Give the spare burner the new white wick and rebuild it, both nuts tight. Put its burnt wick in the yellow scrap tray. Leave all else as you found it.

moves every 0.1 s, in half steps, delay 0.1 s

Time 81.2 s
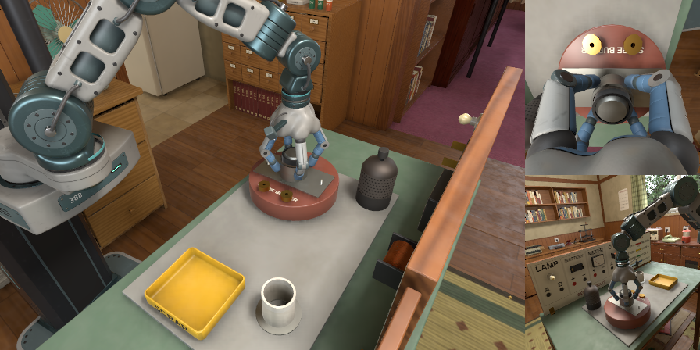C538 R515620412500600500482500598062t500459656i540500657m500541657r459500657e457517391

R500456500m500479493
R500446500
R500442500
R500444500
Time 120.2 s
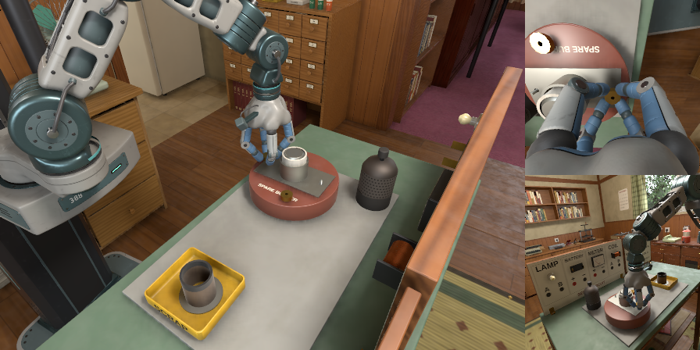C538 R500621422500600500482500598020t500480657i520500657m500520657r481500657e449514394

R499510498
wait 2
R500500500t500505498i492500497m500492497r508500497
Rt500500501i501500500m500500501r501500500
Rt500498500i502500500m500502500r498500500
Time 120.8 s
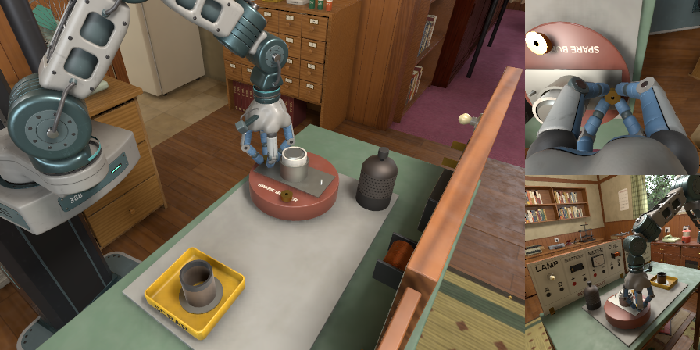C538 R500623422500600500482500598022t500479657i521500657m500521657r480500657e449514395

R500498500t500496500i504500500m500504500r496500500
R500490500t500491499i508500499m500509499r491500499
R500480500i508500500m500509500r491500500
R498476501t500495500i505500500m500506500
R500476500499500498500t500506501i495500501m500494501r506500501
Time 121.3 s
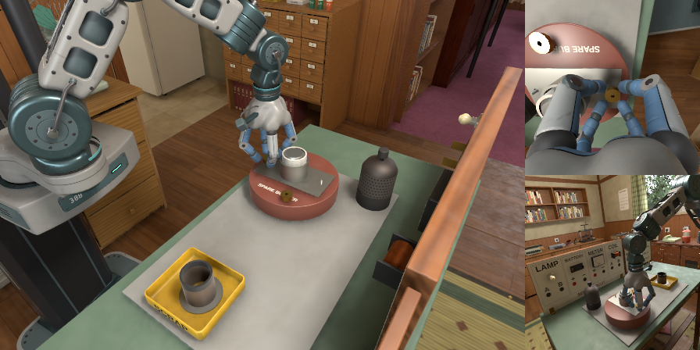C538 R500620422500600500482500598038t500471657i528500657m500528657r472500657e449513394

R498486501496500496500t500510500i490500500m500489500r511500500
R496496502494500492500t500512500i489500500m500488500r512500500
R496500502494500492500t500511500i488500500m500488500r511500500
R496500500496500491500t500502499i497500499m500496498r504500498
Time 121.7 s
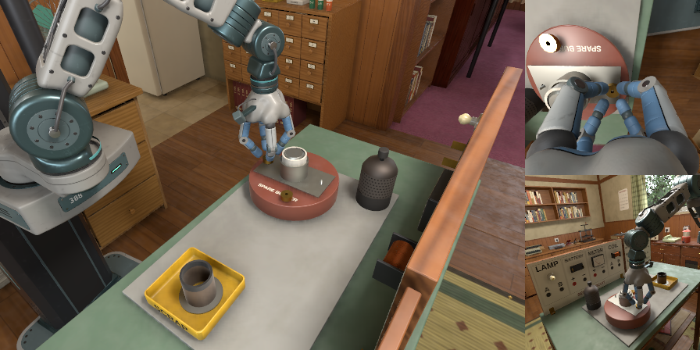C538 R500617423503600498482503598022t500480657i521500657m500521658r480500657e446512395

R497500499496500493500t500506497i491500496m500490495r510500495
Rt500501499i499500499m500498499r502500499
Rt500505499i493500498m500493498r506500498
R500500500498492501500t500507497i490500495m500489495r510500495
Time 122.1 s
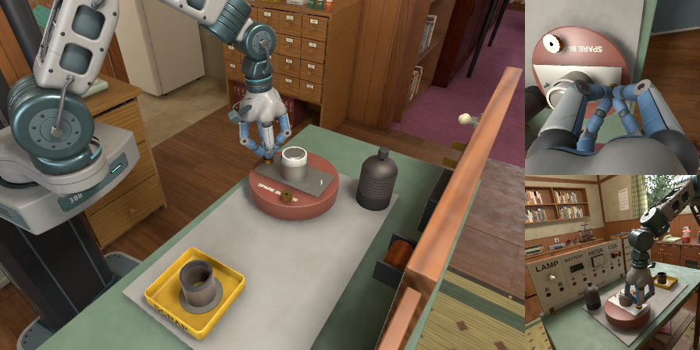C538 R500617423508600495482506598007t500487656i513500655m500512655r488500655e444511396

R500500500496456502500t500509496i487500493m500486493r513500493
R500500500494416505500t500505498i492500496m500491496r509500496
R499500498492396506500t500499501i501500501m500501500r500500501
R500502500493400504500t500496502i504500502m500503501r496500502
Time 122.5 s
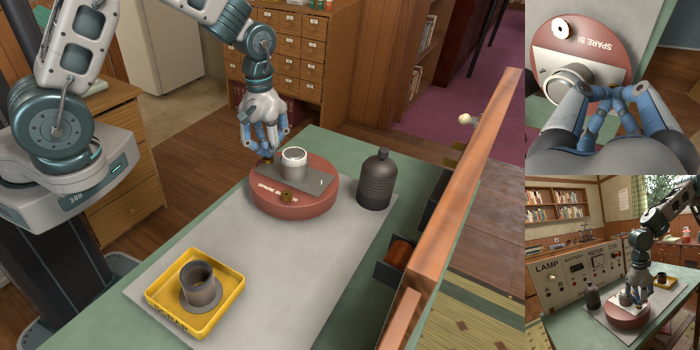C538 R499617423507600495452508587002t500489655i511500655m500510655r490500655e444511396

R501512502496438502500t500499500i501500500m500499500r500500499
R500522500498484501500t500499500i501500500m500500501r499500500
R500518500504544498500t500504498i494500497m500494497r506500497
R499512498507594496500t500508496i488500494m500488493r511500495e504508500
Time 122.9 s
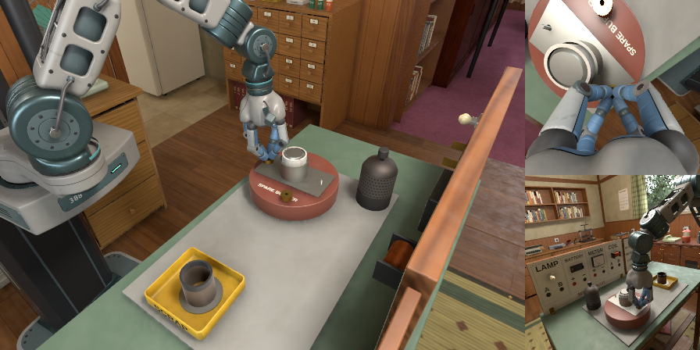C538 R500619423507600495418509556007t500487656i514500656m500512656r488500655e445512396

R501512497509616496500t500509496i486500493m500486492r514500493
R501512497508622494500
R501510497507622496500
R500510496509622496500
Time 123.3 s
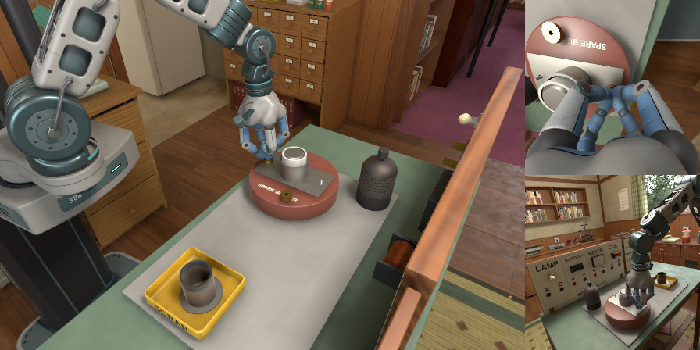C538 R499620423508600496480506598002t500490655i512500655m500511656r490500655e445512396

R500512496509622496500
R500512496509622496500
R497512495509622496500
R497512495509622496500
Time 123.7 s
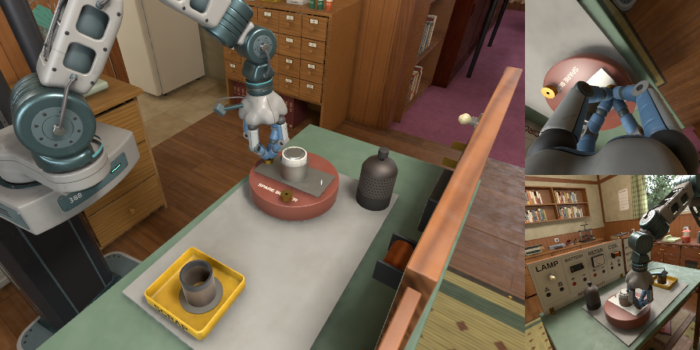C538 R500619423507600495563499578002t500490654i512500655m500511656r490500655e446511397

R497512495509622496500
R496512496509622496500
R496512496508622494500e500504500
R496512497508620494500
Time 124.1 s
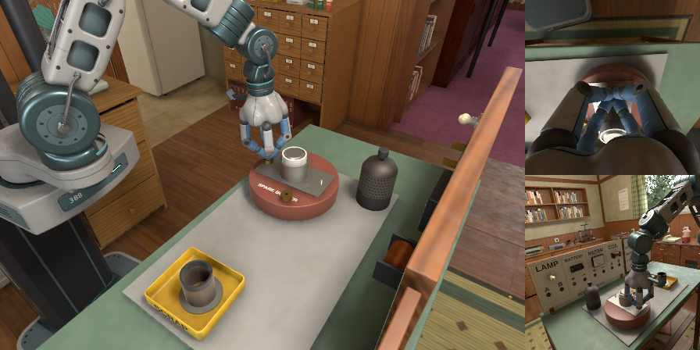C538 R500620423507600496600493500002t500491654i512500656m500511656r490500655e446510398

R495512498509620496500
R495512498509622496500
R495512498509622496500
R496512500509620496500
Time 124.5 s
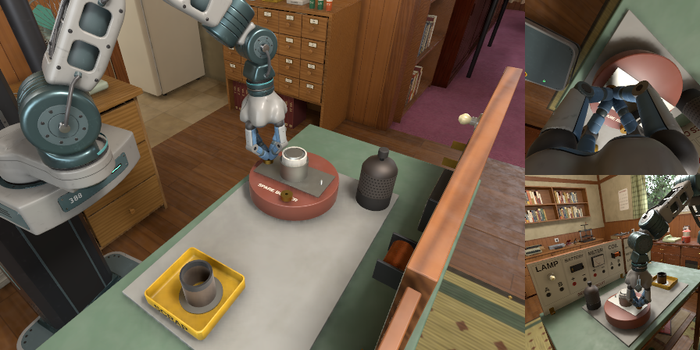C538 R500619422508600495563491423000t500491654i511500655m500510655r490500655e446510398

R496512502509620496500
R496512502509620496500
R497512504508620494500
R499512503508612494500
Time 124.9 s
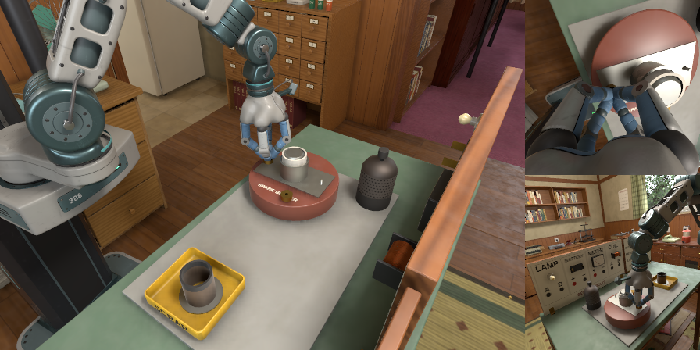C538 R500619422507600495480497402000t500491655i511500655m500510655r490500654e446509399

R499512503505572497500
R499512503502528499500
hold
hold
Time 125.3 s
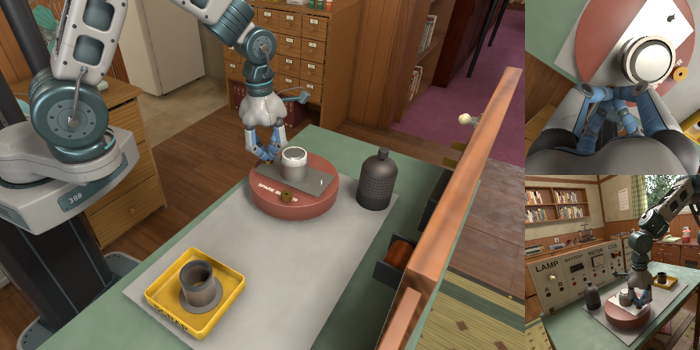C538 R499619422507600495433501426001t500490655i511500655m500510655r490500654e446508400

R501500502
R501490502500492500500
R499490503496452502500
R498494501493408504500
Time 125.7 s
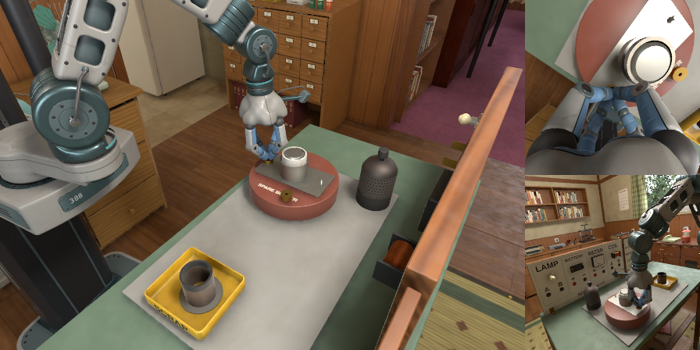C538 R500619422507600495435501424001t500490655i511500655m500510655r490500655e446508400

R500498500492386506500
R502500499492382506500
R500500500492382506500e499508489
R500500500492382506500
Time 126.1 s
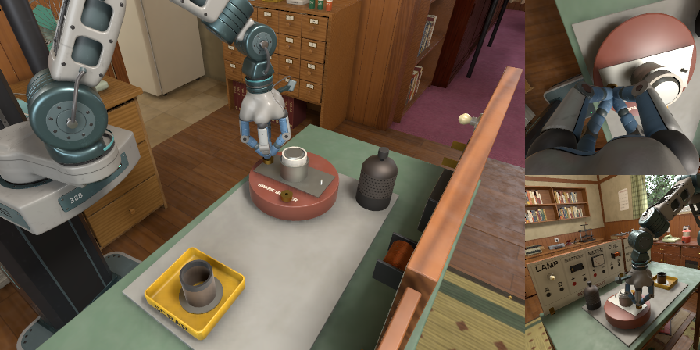C538 R500618423507600495505495400001t500490655i511500655m500510655r490500655e445508399

R499500498492380506500t500504498i492500496m500491496r509500496
R500500500491380504500t500498501i501500500m500501500r500500501
R500502500491382504500
R500500500490382507500m500499499
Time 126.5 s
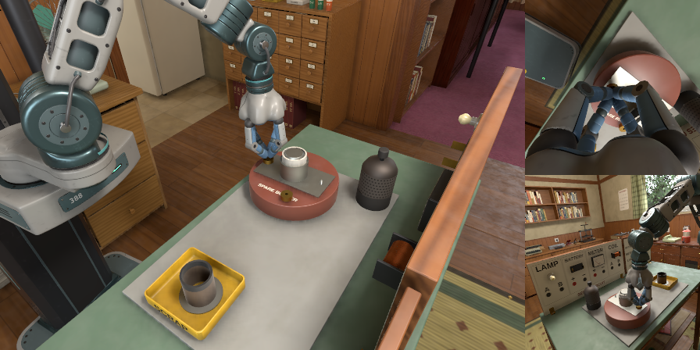C538 R500618423507600495581491441003t500489656i512500656m500511656r489500656e445509397

R500500500490380507500i498500499r501500499
R500500500491380504500r502500499
R499500498491382504500
R500500500492382506500
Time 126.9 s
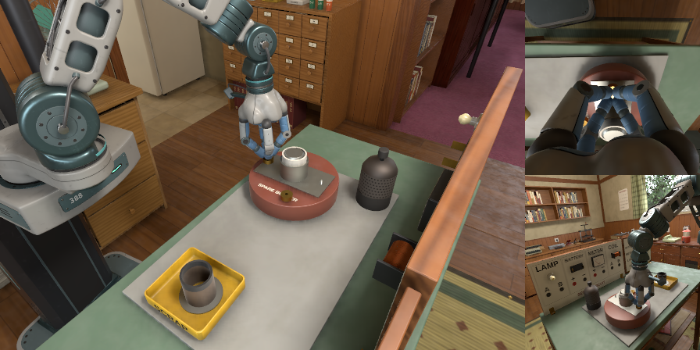C538 R500618423507600495596494526005t500488656i513500656m500512656r488500656e445510397

R501500502490380507500
R500500500489380505500t500501500
R499500498491382504500
R500500500492382506500
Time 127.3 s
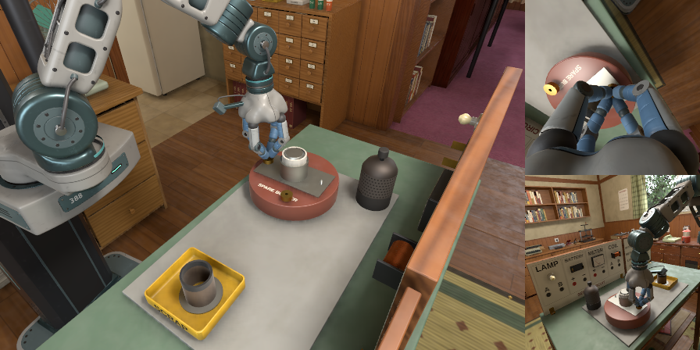C538 R500618423507600495541502591005t500488656i513500656m500512656r488500656e445511396

R500500500492382506500
R500500500489380505500
R500500500491380504500t500499501i500500502m500501502r499500501
R500502500491390504500t500501500i499500500m500499500r502500499
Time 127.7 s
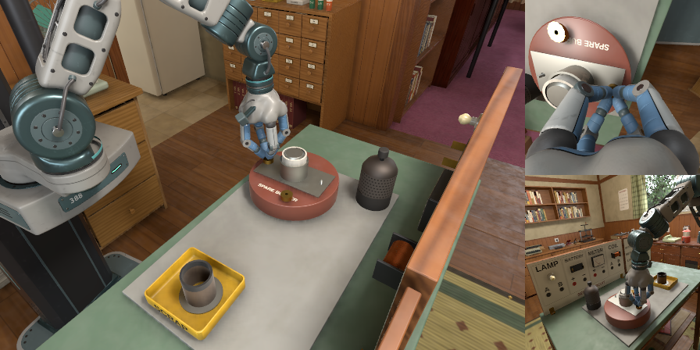C538 R500618422507600495456507589005t500488657i513500656m500512656r488500656e445511396

R500514500495430503500t500502499i498500499m500498499r503500499e500512496
R498524501498482501500t500500501i499500500m500500501r500500501e508516503
R499520498504546498500t500499501i500500501
R501518497507594496500
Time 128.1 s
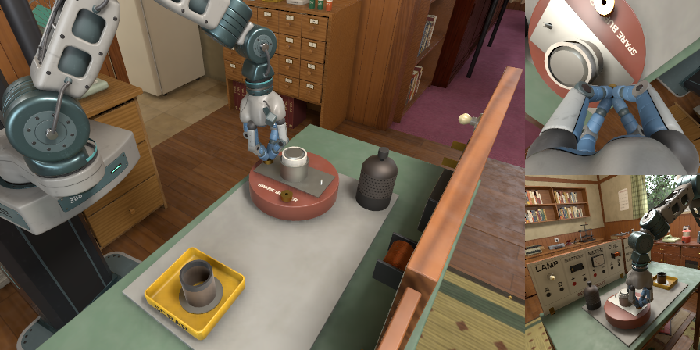C538 R499619423508600495417509555004t500488657i513500656m500511656r487500657e445513396

R501520497509616496500
R499520498508618494500i501500502m500503503
R499520498505576497500
R499520498502528499500m500504502
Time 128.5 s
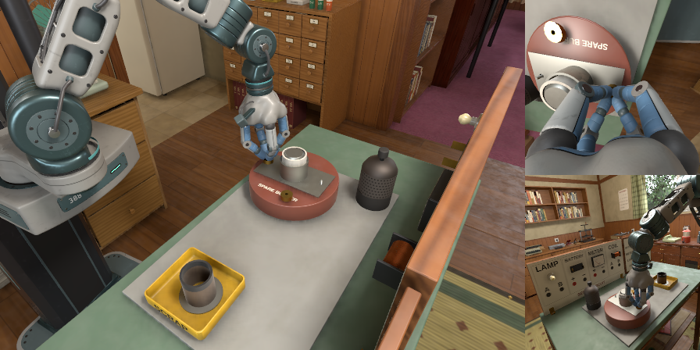C538 R500619423508600496478506597005t500487658i512500656m500511656r487500658e445512396

R499520498498506501500m500504502
Ri502500502
Rm500505503
R503502501500500500500
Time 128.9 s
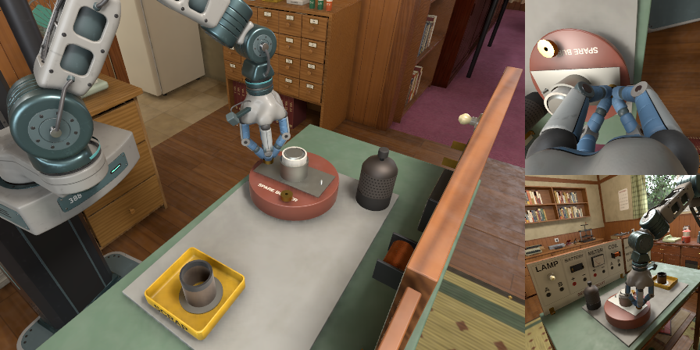C538 R500619423507600495490505599005t500487658i512500657m500511657r487500658e445512396

Ri503500503
Rm500502501
R500504500m500498499
hold
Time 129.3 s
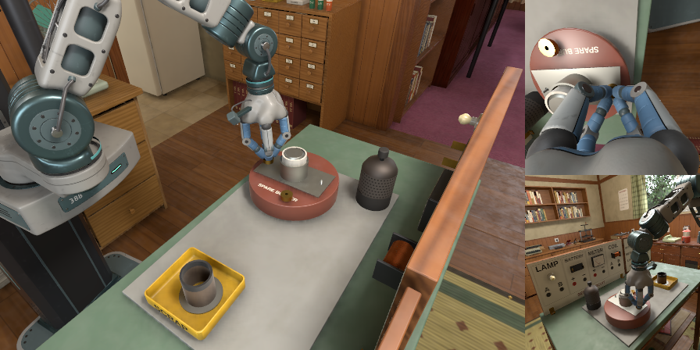C538 R500619423507600496489505599009t500487658i512500658m500515659r487500658e445512396

R500508500502516499500i503500501
R499518498503560496500m500499499
R499526498506600495500
R502526499508618494500
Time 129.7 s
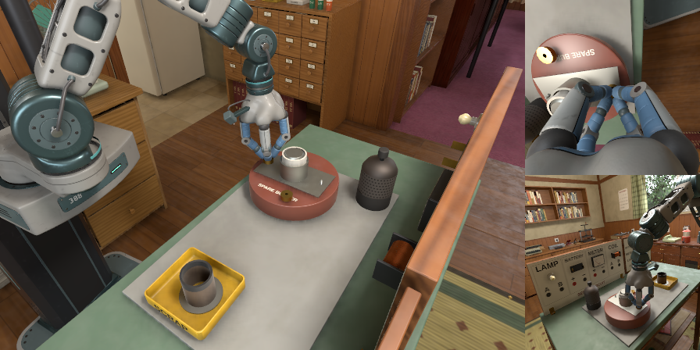C538 R499619423507600495507504600008t500487658i511500657m500514658r487500658e445511396

R502524499509620496500i505500503
R502526499509622496500
R501526497508622494500i506500503
R501526497510620493500
